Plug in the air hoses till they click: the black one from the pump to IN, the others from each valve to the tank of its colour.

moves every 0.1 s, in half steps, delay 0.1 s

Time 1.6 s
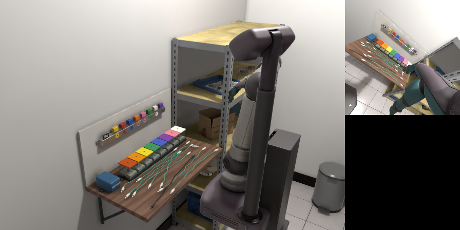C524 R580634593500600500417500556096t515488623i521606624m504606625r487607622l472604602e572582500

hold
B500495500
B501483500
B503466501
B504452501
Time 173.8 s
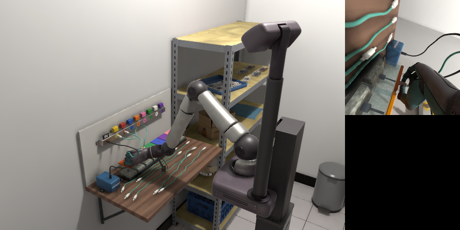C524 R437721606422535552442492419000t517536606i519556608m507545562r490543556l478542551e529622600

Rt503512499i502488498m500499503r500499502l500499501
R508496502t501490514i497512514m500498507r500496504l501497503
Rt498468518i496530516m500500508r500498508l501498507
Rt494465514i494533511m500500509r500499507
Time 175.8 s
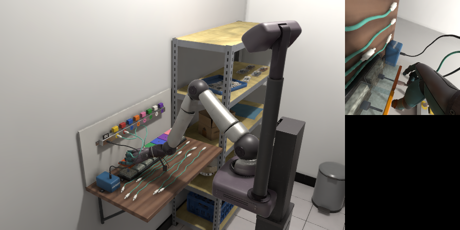C524 R439720605422534553442492419052t515501624i515593625m507544574r490540566l479539560e530621600

R519476490489486499500e530484512
R523470488479472497500
R526466490470460492500
R525462491467456486500
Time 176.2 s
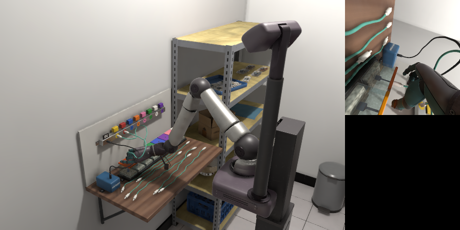C524 R441718603420537547446489417052t515501624i515593625m507544574r490540566l479539560e533618601

R525460491467460477500
R523458492469468469500
R520450488472484459500
R518440485476500452500
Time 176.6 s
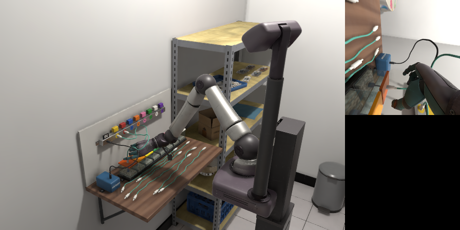C524 R444712601416550522463478410052t515501624i515593625m507544574r490540566l479539560e539614602

R515428481479518447500
R514422478483530445500
R511422481486540444500
R507424483486546447500
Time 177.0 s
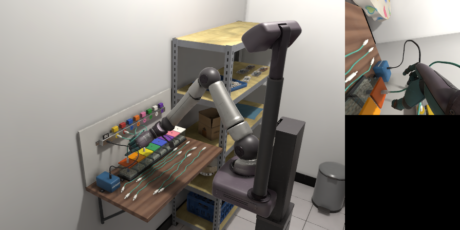C524 R447704599433572518454478414052t515501624i515593625m507544574r490540566l479539560e542602590

R506424485490546453500
R506422485491542463500
R508424486494530474500
R510430487
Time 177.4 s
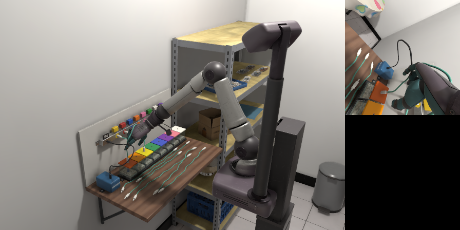C524 R449694596459588525432489428052t515501624i515593625m507544574r490540566l479539560e545592574

R509450491
hold
Rm499500501
hold
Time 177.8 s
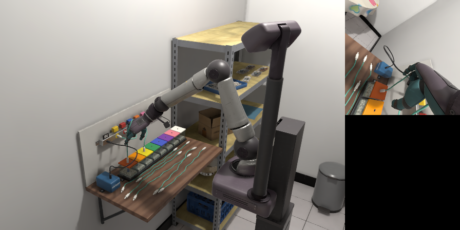C524 R450687596468591527425493434052t515501624i515593625m507543574r490540566l479539560e548589567

hold
Rl499500500
Rm500501501
hold
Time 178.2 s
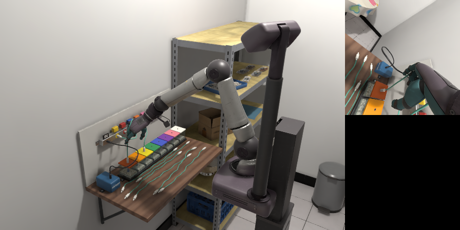C524 R450686596468591527425493434052t515501624i515593625m506543574r490540566l479539560e548588566

Rm500502501
hold
hold
R509488500m500502502r499500500
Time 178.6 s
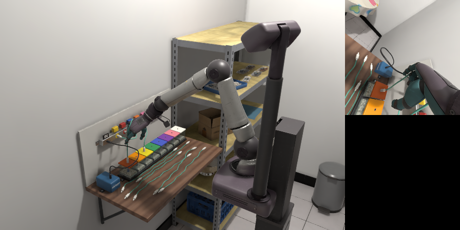C524 R450686596468591527425493434052t515501624i515593625m506543573r490540566l479539560e548588566

R516490512
R527492526
R534494537500500504500m499501502
R542496544500504504500r500500501
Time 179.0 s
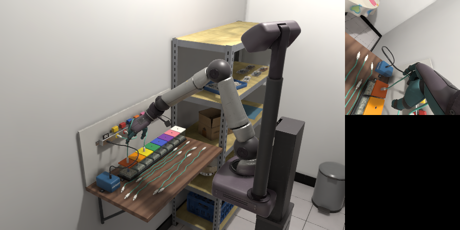C524 R452686598468591527425493434053t515501624i515593625m506544574r489540566l478539560e549588567

R548498545500506504500
R551498544500512504500i500499500l501500500
R553498544499514502500m500499500r501500500
R556496538499516502500
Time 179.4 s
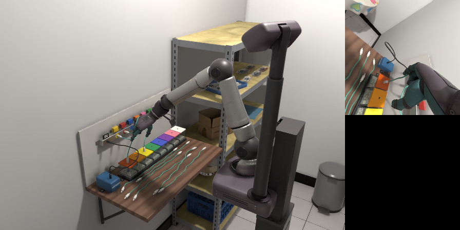C524 R458686604468590528424493436053t515501624i515594625m506545576r489540567l478539560e551588568

R558492532500516500500m500499499
R558494523500514500500
R556492515500512500500
R558490507500510500500m501500499
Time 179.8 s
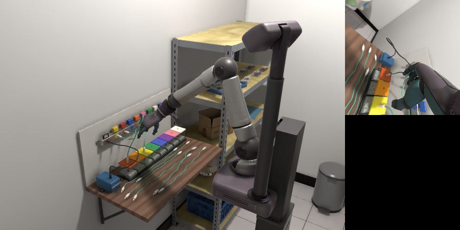C524 R466686610470590530419492443052t515501624i515592625m506544575r490540567l479539560e555586567

R558486503
R553488500
R542490498500504500500
R529494498
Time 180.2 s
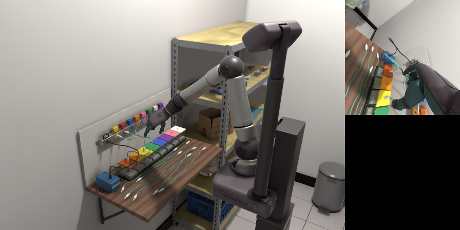C524 R474684611471590532416492446052t515501624i515592625m507544574r490540567l479539560e560584564

hold
hold
hold
hold
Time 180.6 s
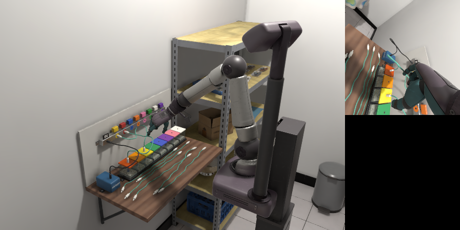C524 R478683611472590532415492447052t515501624i515592625m507544574r490540567l479539560e562583562

R527498485493506501500t500503499i500496497
R552498469484514500500t500508494i500487484
R584498448474524501500t501513486i501487483
R602500433465530501500t500511484i501490487
R602518420462534499500t501510488i502491496
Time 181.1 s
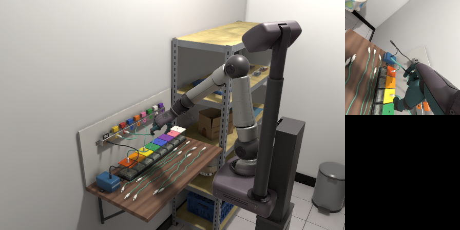C524 R483683607473592528413489452036t516510618i515579612m507544574r490540567l479539560e566582559

R592538414460536498500t501511494i502490499
R563558421460536498500i501495500
R535570433460536498500t500508500i500495500
R510578446460536498500t499501499i500496498m500500499r500500499l500500499
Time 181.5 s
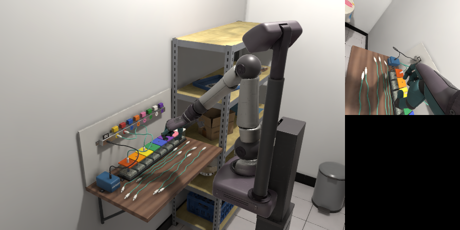C524 R498688594477596513406481472018t517523606i518568608m507544574r490540567l479539560e574580552

R491584454461534496500t500498500i500497500m499500500l499500500
R481586460463536496500t501500500l500500501
R476586466463536496500t501503500m500500501l500500501
R473586466463536496500t500503499i500496499l501500500e420534572
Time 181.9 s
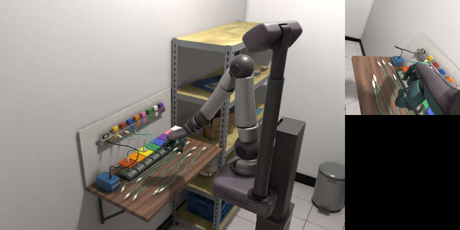C524 R498700586479598497402479494015t517525606i517565608m506543574r490540566l478539560e567581558

R470586467465536497500t501510496i502490495m500500497r500500498l500500497
R469586469466536495500t500501500i500501500m500501500r499500500l500500499
R470586467466536495500m500500501
R470586467466536495500l500500501
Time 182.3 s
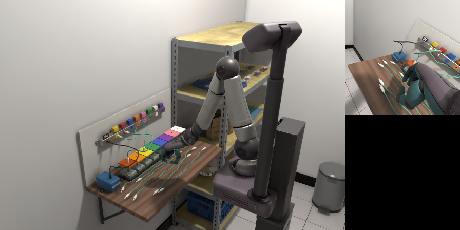C524 R493713580480596483403483516005t518532604i519560605m506543572r490540565l479539558e555587569

R470588467469536494500t500498501r500500501
R470588467469536494500
R470586467469536494500
R474578469472534496500
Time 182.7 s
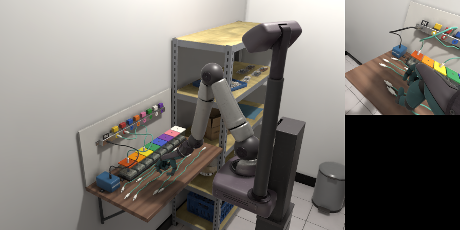C524 R488726575479593470407490536011t517528606i518566608m506543574r490540566l478539559e540596577

R480566475477528496500
R487544481486520497500
R493524492
hold
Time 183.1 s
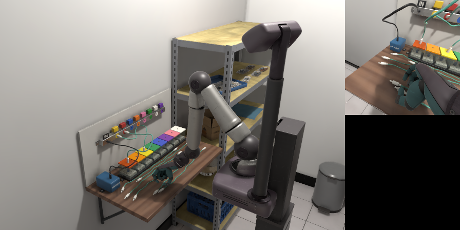C524 R484737570476589461414499551011t517528606i518566608m506543574r490540566l478539559e529606581

hold
hold
hold
R487518490497502501500
R475536484
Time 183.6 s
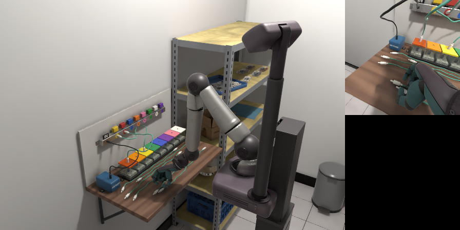C524 R483738570475589461415500553011t517528606i518566608m506543574r490540566l478539559e528607581

R471550482
R478552486
R491538492500502500500
R497522496
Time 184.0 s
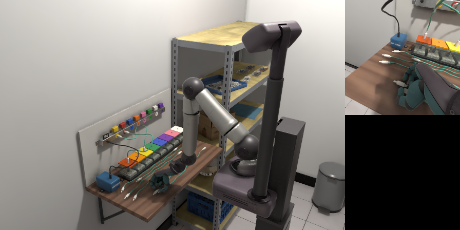C524 R480744568475588460416500554011t517528606i518566608m506543574r490540566l478539559e522613581

hold
hold
hold
Re493504492
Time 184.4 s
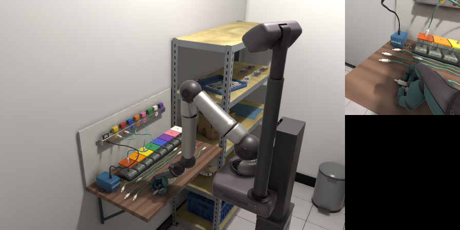C524 R479747567474588460416500554011t518528606i518565607m506543574r490540566l478539559e519616581

Rt499500501e480502466
Re465504435
Ri499501501e456506411
Re452512397
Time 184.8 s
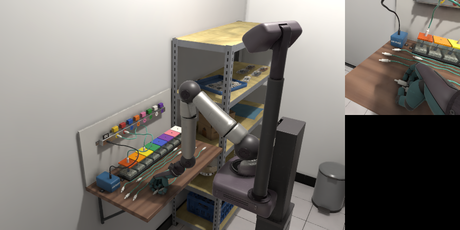C524 R479747567474588460416500554011t518528606i518565607m506543574r490540566l478539559e518616578

Re451518390
Re453524384
Ri499501501e455532383
Re459538381
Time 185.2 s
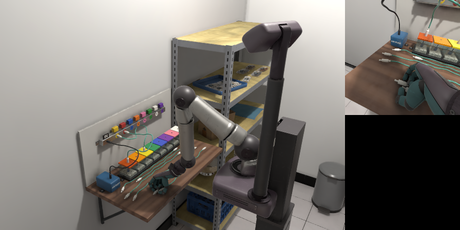C524 R479747567474588460416500554011t518529606i517565607m506543574r490540566l478539559e511617562

Rt498499501e463546378
Ri499501502e466556376
Re472564374
Re477574373
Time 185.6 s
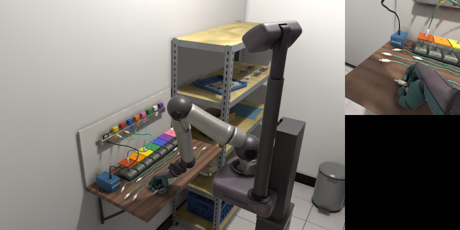C524 R479747567474588460416500554011t518528606i517565608m506543574r490540566l478539559e506622545

R503504499t498500501e483582371
Ri499502501e488592374
Rt500505500i501495500e494584396
hold
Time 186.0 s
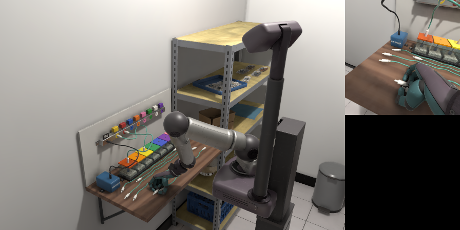C524 R479747567474588460416500554011t518528607i517565608m506543574r490540566l478539559e503632526

hold
Ri500495500
Rt499501499i500497499
Rt500508496i501491495m500500497r500501498l501500498
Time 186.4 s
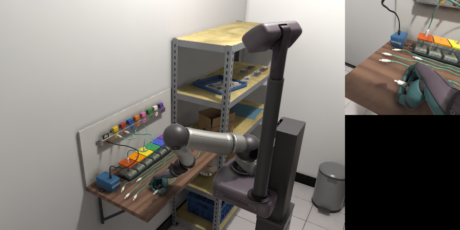C524 R479747567474588460416500554005t518532606i518561608m506543574r490540566l478539559e503639518

R503504499t501515492i503485491r500500497
Rt501516492i503485491m500500497r500500497l501501497
Ri503485492m500500497r500500497
Rt501514493m500500497r500500497l501500498
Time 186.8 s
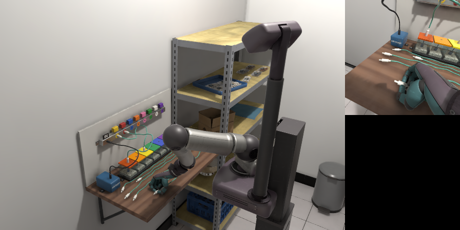C524 R479747567475588460416500554000t518535604i519556606m506543571r490540563l479539557e503640517

Rt501514493m500500497r500500497l500500498
Rm500500497r500500497l500500498
Rm500500497l500500498
Rm500500497r500501497l500501498
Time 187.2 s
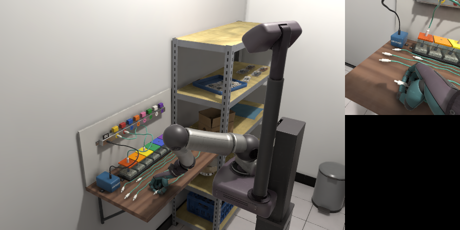C524 R479747567474588460416500554000t518536605i519556606m506543568r490540560l479540554e503640517

R504492500
R505476498m500501498l500501498e511480492
R505450498499504502500e522456489
R503422504497512505500t500509495i502490494m500501498r500501499l500501499e537428484
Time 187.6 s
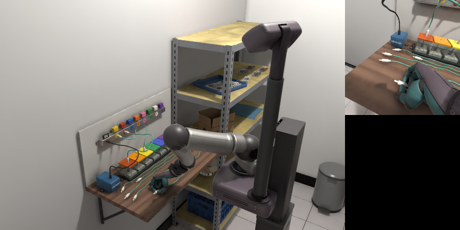C524 R479746567475588460416500554000t518536605i519557607m506544564r490541557l478541552e503639517

R495396509496520507500t500505497i501494497m500501498r500501499l500501499e555400487
R487376515494526510500t500504498r500501499e573380488
R483362518494528510500r499501499e593364493
R484356521493530512500e611360498
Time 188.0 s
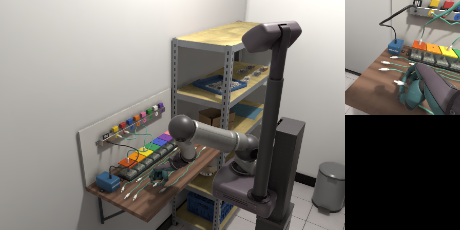C524 R478733568469587461420499561001t518535605i519556607m506545562r490542556l478542551e510626515

R485352519491530511500e629358503
R488352516490530510500e648360514
R489348515488528509500e668364528
R491348511488528509500
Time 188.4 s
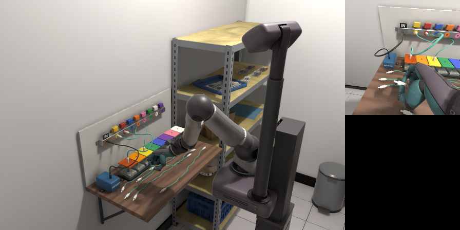C524 R475711571458583464431497572001t518535605i519556607m506545562r489542556l478542551e528605515

R493350512486528508500
R493352512484528507500t500507497i501493497m500500501r500501500
R493358512483526506500e716422651
R494366515484526505500
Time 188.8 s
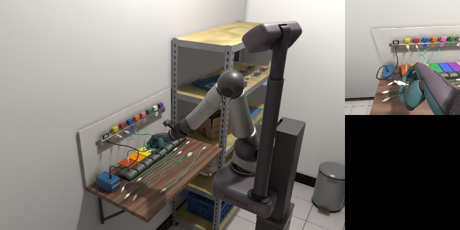C524 R472688572449579465442499582001t518535605i519556607m506545562r489543556l478542551e557586525

R494372515485524503500e678484694
R493370517483524502500e649508680
R494364515479524500500e616522636
R495356513477524496500e586524585
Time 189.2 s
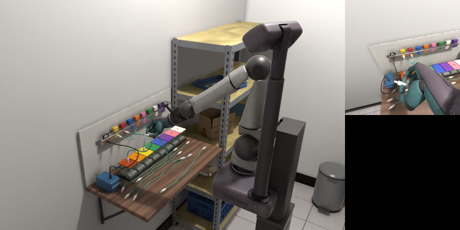C524 R471668574443574465453505588001t518535605i519556607m506545563r490543556l478542551e586580552

R494352510475526495500t501508496i502492496e558516539
R493348508473526494500t501509495i502491495e532506504
R492348507472526493500t501511494i502489494e510498478
R492348507471524491500t502513494i502488493e490492469
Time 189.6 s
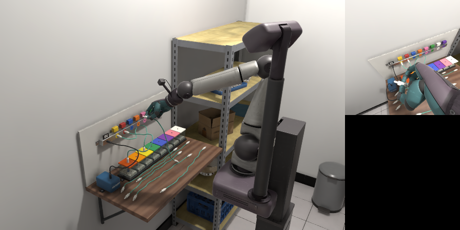C524 R469646577439571465466517593001t518535605i519556607m506545563r490543556l478542551e597583563

R488350509469524490500t501515492i502486492e471490466
R486358522468524487500t502516491i503485491e448486457
R483374534468526484500
R482440549468526484500i503485490
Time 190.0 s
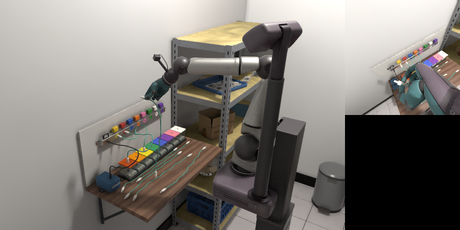C524 R467623578438569462480533592000t518536606i519556608m506545563r490543556l478542551e594582558

R482514556469526482500
R485580560467526481500
R488616562468528480500t502514492i503486491
R488630562466530479500t501510495i502490494m500500499
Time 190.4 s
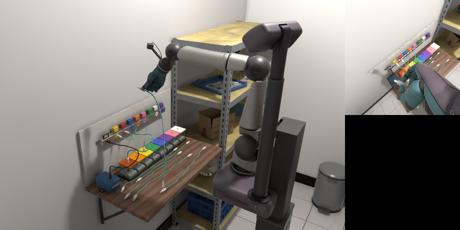C524 R464620586439568459496549587000t518536606i519556608m506545563r490543556l478542551e579580544

R490638563467530477500t500506497i501493496
R490638568465530476500
R490636570466530474500
R487632576467530472500
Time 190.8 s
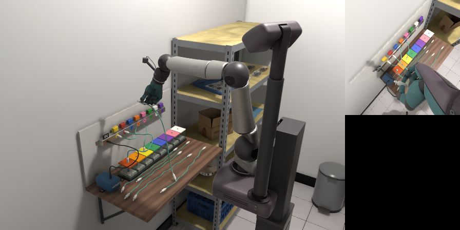C524 R462640595441568457516562576001t518535606i519556608m506545562r490543556l478542551e557584536

R487630580471528474500
R487626584479520481500
R487624589e394568562
R487618593
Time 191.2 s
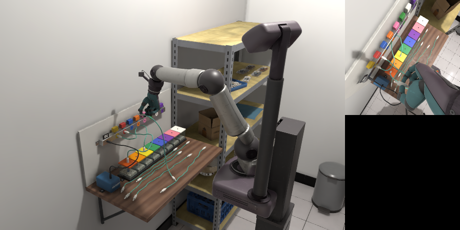C524 R459660606444569454535570562001t517535606i519556608m506545562r490543556l478542551e535593542

R484616594
R481614595t502509495i502492495m500500501
R480612597t502511494i502490494
R480596585t502513493i503489493
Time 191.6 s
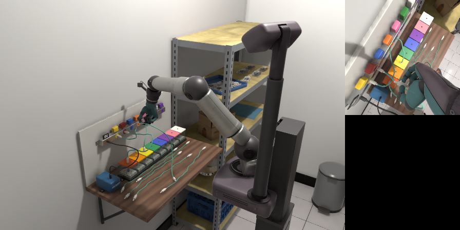C524 R456678620445569453538571560001t518535606i519556608m506545562r490543556l478542551e522603552

R480578572t501514493i502487492
R477554554t502515492i503486491
R476534539t501512494i502489493m500500499
R479518525t501507497i501493496
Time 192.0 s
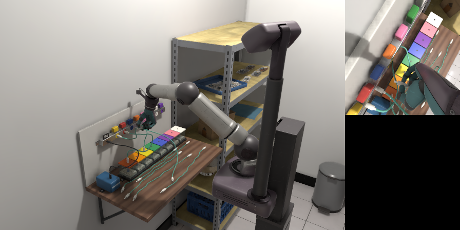C524 R453691632445569453538571560000t518535606i520556608m506545563r490543556l478542551e515612563

Ri499493496
hold
hold
hold
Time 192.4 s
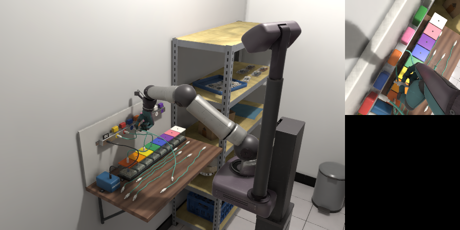C524 R450694635444569453538571560001t518535606i519556608m506545562r490543556l478542551e513616566

hold
hold
hold
hold
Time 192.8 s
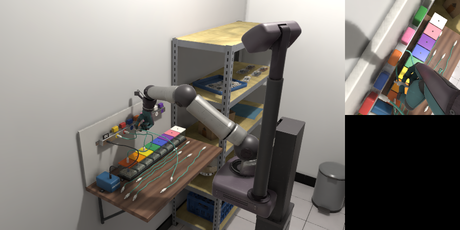C524 R450693635444569454538571560001t518535606i519556608m506545562r490543556l478542551e513616566

hold
R499500502502508501500
R495500504501516503500
R490500506503524504500
R490500506503526504500
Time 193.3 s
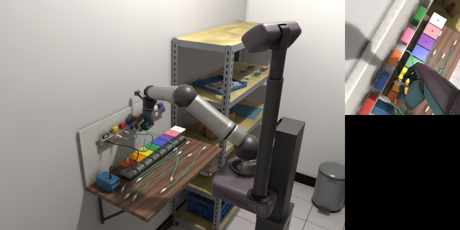C524 R449694635443569455539571559001t518535606i519556608m506545562r490543556l478542551e513616565

R490500506503520504500
R493500505
R494500506
R494498506e490514501
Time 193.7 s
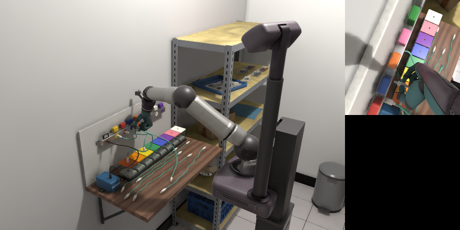C524 R447694637437568463544571555001t518535606i519556608m506545562r490543556l478542551e512616564

R493498508e491514504
R492498507
R492498507
R492498507t501508496m500500501
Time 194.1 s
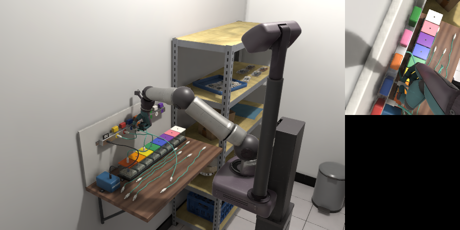C524 R446694637437568463544571555001t518535606i519556608m506545562r490543556l478542551e511618564

Rt502510495i502491495
Rt502512494i502489494
R496500503t502513493i502488493
Rt503515492i503486491
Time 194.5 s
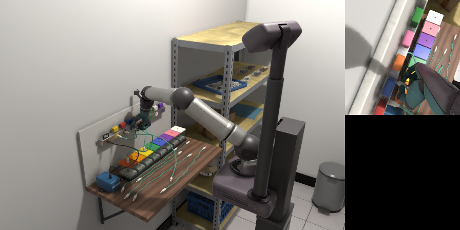C524 R445694638437568464545571555000t517535606i519556608m506545563r490543556l478542551e511618565

Rt503516491i503485490
Ri501484489
Ri503485490
hold
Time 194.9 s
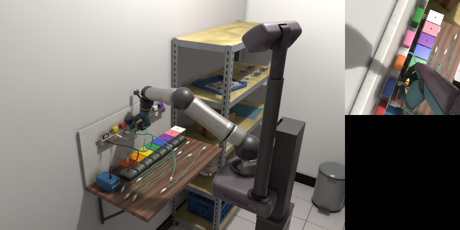C524 R445694638437568464544571555000t517536606i519556608m506545563r490543556l478542551e511619565

hold
hold
hold
hold
